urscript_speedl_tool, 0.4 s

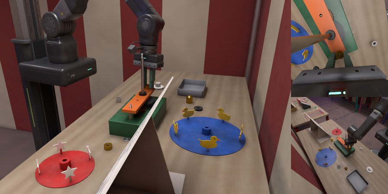R 8 312 900, -2 100 -7, -80 3 61, 25. Base. Camera 426, 0 38 93, 100 1 0

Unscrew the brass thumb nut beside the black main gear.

speedl(in_tool([0.000, 0.000, 0.001, 0.00, 0.00, -0.01]), a=5)
rq_move(166)
set_base([0.000, 0.000, 0.000])
